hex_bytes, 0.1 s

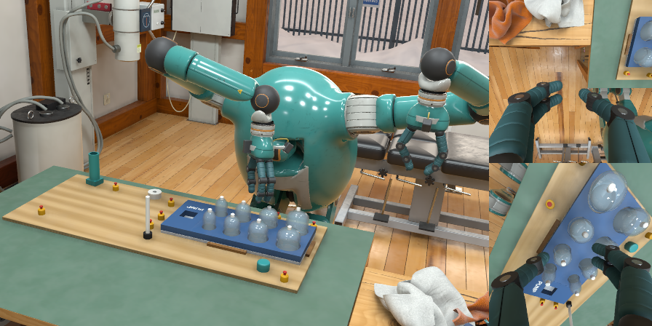R 67 578 1289, -2 99 -15, 32 -14 -94, 64, tips 0 -41 146, 12 40 146, -12 40 147. L 430 446 1192, 0 100 -1, -92 0 39, 24, tips 0 21 146, 12 -20 147, -12 -20 147. Base. Camera 690, 2 36 93, 100 -6 0

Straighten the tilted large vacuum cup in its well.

8F18B87F779C7BF75B7D6800800800800800800800800800800800800800800800CD5800800800800800800800800800800800800
